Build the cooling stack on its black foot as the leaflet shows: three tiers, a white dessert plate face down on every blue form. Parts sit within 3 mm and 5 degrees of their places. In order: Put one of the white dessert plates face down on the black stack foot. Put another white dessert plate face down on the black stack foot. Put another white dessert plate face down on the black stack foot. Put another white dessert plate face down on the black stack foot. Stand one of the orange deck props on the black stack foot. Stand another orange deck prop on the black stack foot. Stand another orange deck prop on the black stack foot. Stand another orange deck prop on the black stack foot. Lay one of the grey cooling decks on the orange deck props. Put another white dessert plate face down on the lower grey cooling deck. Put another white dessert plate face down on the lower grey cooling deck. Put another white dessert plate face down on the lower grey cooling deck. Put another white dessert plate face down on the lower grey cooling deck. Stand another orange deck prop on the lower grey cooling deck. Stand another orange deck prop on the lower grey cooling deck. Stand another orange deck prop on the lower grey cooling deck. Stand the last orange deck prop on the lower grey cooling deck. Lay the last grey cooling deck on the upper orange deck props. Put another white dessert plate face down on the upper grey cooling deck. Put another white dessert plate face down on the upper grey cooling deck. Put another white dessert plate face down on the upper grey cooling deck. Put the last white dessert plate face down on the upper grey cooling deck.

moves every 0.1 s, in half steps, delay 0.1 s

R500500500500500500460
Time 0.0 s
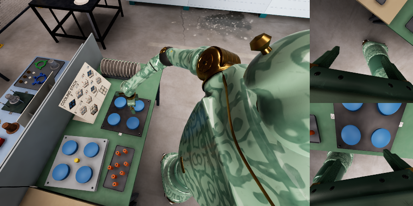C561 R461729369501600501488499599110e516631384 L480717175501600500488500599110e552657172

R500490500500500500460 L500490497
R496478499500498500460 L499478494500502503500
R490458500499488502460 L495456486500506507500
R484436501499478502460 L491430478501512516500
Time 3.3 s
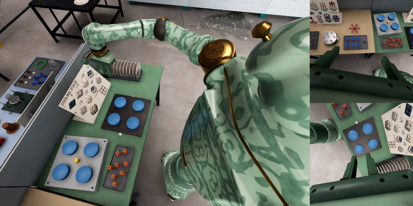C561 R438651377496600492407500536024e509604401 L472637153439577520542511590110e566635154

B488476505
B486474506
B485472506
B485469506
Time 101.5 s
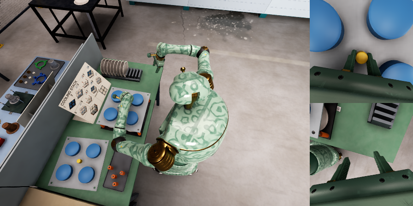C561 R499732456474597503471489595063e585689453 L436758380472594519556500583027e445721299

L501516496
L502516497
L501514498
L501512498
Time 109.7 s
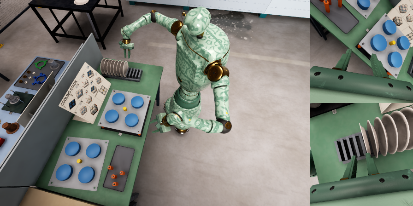C561 R433743500491591458402501522024e493687567 L495726327435576499472477593050e600706326

B497485514
B498489510
B499494506
hold
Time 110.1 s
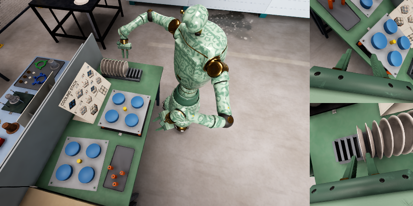C561 R430742500493590458402501518024e488687569 L498726329436576496468478592050e603706331

hold
hold
hold
hold
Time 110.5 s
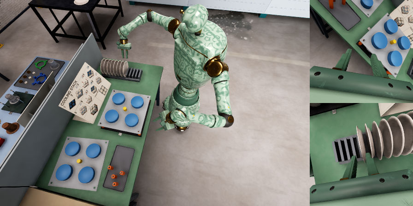C561 R430742500493591458402501518024e488687569 L498726329436576496468477592050e603706331

hold
R501500498
R499512494
R498524489
R496528485
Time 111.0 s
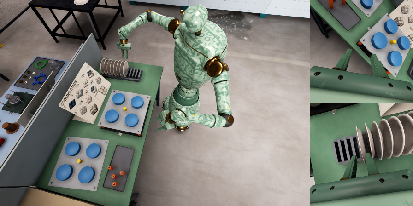C561 R429744499493591458402501518024e488688568 L498726329436576496468477592050e603706331

R498530483
R500526487
R500520490
R501510496
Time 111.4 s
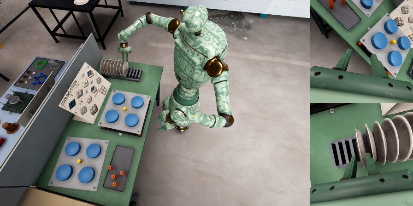C561 R429750496493591458402501518024e486692566 L498726329436576496468477592050e603706331

R501502498
hold
hold
R500500500500500500476
hold
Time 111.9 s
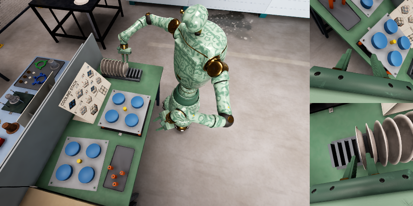C561 R429751495493591458402501518024e486692566 L498726329436576496468477592050e603706331

hold
hold
R502490501
R502474501
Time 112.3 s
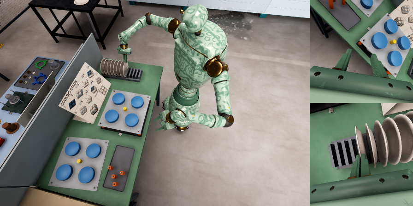C561 R429752495493591458402501518001e486692566 L498726329436576496468477592050e603706331

R500450500
R500424500
R502404494
R502396484
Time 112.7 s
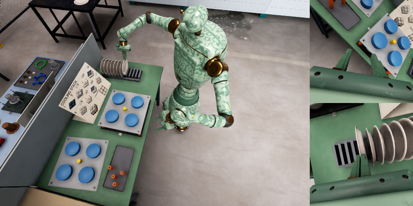C561 R429738495493591458402501518001e486688567 L498726329436576496468477592050e603706331

R501400468502498501500
R500408447
R498426426500494510500
R497446412499488522500
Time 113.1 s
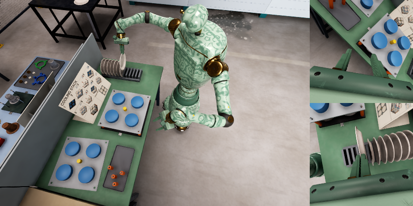C561 R429719488492591459402500518001e481687562 L498726329436576496468477592050e603706331

R495464404498484529500
R495478398497484533500
R495490398497484533500
R496500396497482533500
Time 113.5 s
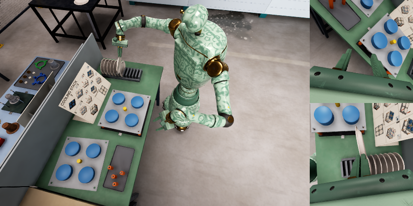C561 R427711467479588457402480507001e472689549 L498726329436576496468478592050e603706331

R495508398498482536500
R495514398498484536500
R496520399496484535500
R496524399496482535500
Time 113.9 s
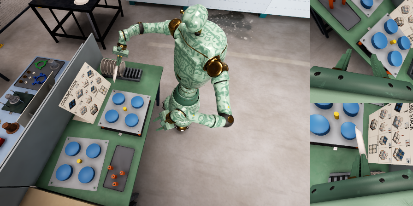C561 R426712441462579451412453493001e466697530 L498726329436576496468478592050e603706331

R496528399496482535500
R497532402499482534500
R497534405499482534500
R497538405496484535500
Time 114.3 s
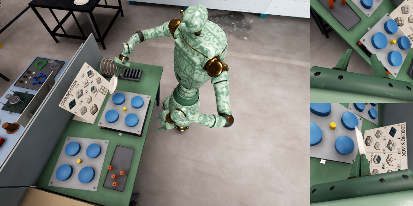C561 R425718422452569445426435484001e466704519 L498726329436576496468477592050e603706331

R497540405496484535500
R497544408498482536500
R498548410498482536500
R499552412496482535500
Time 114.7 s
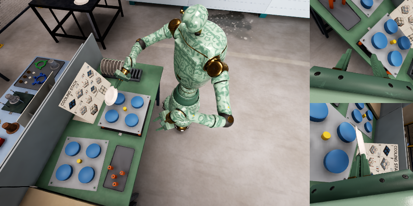C561 R424726401444554438447418476001e469711504 L498726329436576496468477592050e603706331

R500554417497484533500
R500560424499486532500
R501556443497488523500
R503546470499494512500
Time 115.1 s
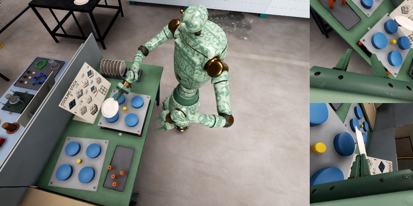C561 R423738382440539430472408472001e475717490 L498726329436576496468477592050e603706331

R503530490501498506500
R501514498
hold
hold
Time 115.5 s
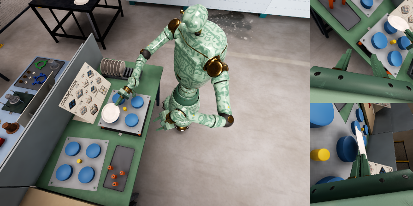C561 R424744377440535428478407472001e478719486 L498726329436576496468477592050e603706331

hold
R499510502
R500522500
R502526501497500500500
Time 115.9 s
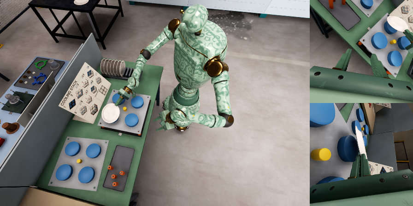C561 R423747377440536428478407472001e479720485 L498726329436576496468477592050e603706331

R502526501
R500522500
R500516500
R502510501
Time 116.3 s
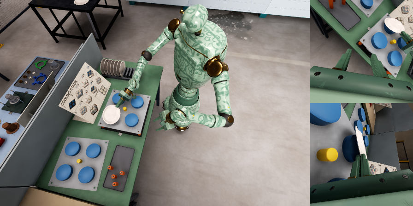C561 R423752377440534428479406473001e481722484 L498726329436576496468477592050e603706331

hold
hold
R502500501
R502500501500500500540
R502500501500500500540
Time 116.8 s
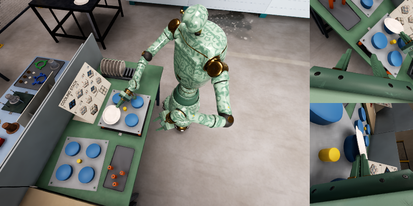C561 R423753377440534427479406473007e481723484 L498726329436576496468477592050e603706331

R502498501501500498540
R499498502501500498540
R500498500500500500540
R502500501500500500519
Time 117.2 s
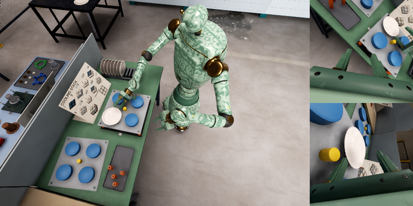C561 R423753377440535428478406473087e481723484 L498726329436576496468477592050e603706331

hold
R500498500
R502496501
R509492512
